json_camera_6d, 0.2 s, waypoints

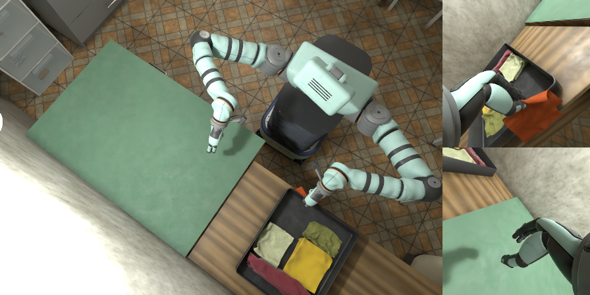R -20 -12 1161, 0 26 97, -45 86 -23, 40, tips 13 13 105, 17 66 105, 3 66 105. L 337 207 1157, 1 24 97, 60 -78 18, 0, tips 12 -26 104, 18 -37 104, 3 -35 104. Base. Camera 1245, -1 -25 -97
{"right": {"position": [-0.020, -0.012, 1.161], "rotation": [0.892, 0.436, -0.119, -0.451, 0.861, -0.233], "gripper": 0.040, "thumb": [0.013, 0.013, 0.105], "index": [0.017, 0.066, 0.105], "middle": [0.003, 0.066, 0.105]}, "left": {"position": [0.337, 0.207, 1.157], "rotation": [-0.801, -0.578, 0.155, 0.598, -0.780, 0.185], "gripper": 0.000, "thumb": [0.012, -0.026, 0.104], "index": [0.018, -0.037, 0.104], "middle": [0.003, -0.035, 0.104]}, "base": [0.000, 0.000, 0.000]}

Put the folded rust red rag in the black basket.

{"right": {"position": [-0.020, -0.012, 1.161], "rotation": [0.892, 0.435, -0.119, -0.451, 0.861, -0.233], "gripper": 0.040, "thumb": [0.013, 0.013, 0.105], "index": [0.017, 0.066, 0.105], "middle": [0.003, 0.066, 0.105]}, "left": {"position": [0.328, 0.221, 1.162], "rotation": [-0.814, -0.560, 0.154, 0.580, -0.793, 0.184], "gripper": 0.000, "thumb": [0.016, -0.059, 0.088], "index": [0.014, -0.017, 0.091], "middle": [0.005, -0.027, 0.098]}, "base": [0.000, 0.000, 0.000]}
